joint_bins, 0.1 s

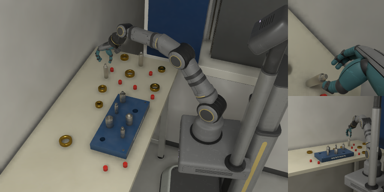R joints 26 33 -8 66 23 47 -31, 580 -260 115, 1 0 -100, 98 -20 1, 39, tips 13 13 104, 20 64 105, 5 65 105. Torso joints 415. Base. Camera 254 1010 1118, 7 -72 -69, -99 -12 2

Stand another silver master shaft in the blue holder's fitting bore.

128 128 128 130 129 126 127 107 128 130 128 128 128 128 128 127 128 128 128 128 128
